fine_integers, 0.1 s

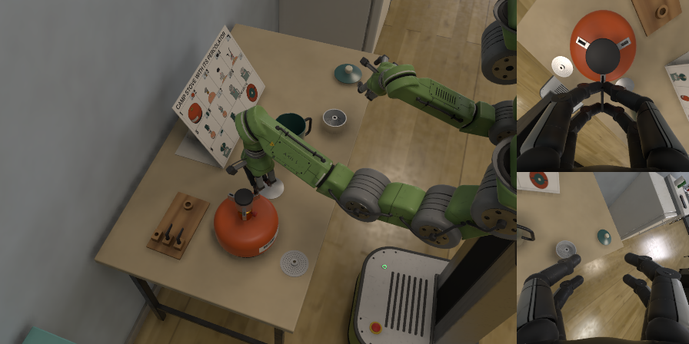R 354 -369 328, 26 -70 -67, -43 -70 57, 63, tips 18 -39 147, 18 40 147, -18 39 146, -18 -39 146. L 602 39 257, -2 -3 -100, 73 -69 0, 0, tips 18 5 146, 18 -8 146, -18 -7 146, -18 6 146. Base. Camera 378 738 1382, 17 -53 -83, -96 -27 -3
35373,-36866,32767,23265,-4127,5382,6275,1845,-3915,14652,1842,3960,14661,-1842,3948,14639,-1842,-3946,14630,60167,3908,25744,28713,12394,-495,0,1845,547,14572,1842,-769,14582,-1842,-708,14605,-1842,608,14602,0,0,0

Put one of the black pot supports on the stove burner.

35393,-36876,32762,23267,-4122,5368,6291,1845,-3895,14660,1842,3909,14606,-1842,4034,14638,-1842,-3949,14628,60204,3772,25263,28803,12286,-694,0,1843,-2024,12882,1842,2942,11886,-1842,3023,11883,-1842,-3081,11867,12,-3,-1
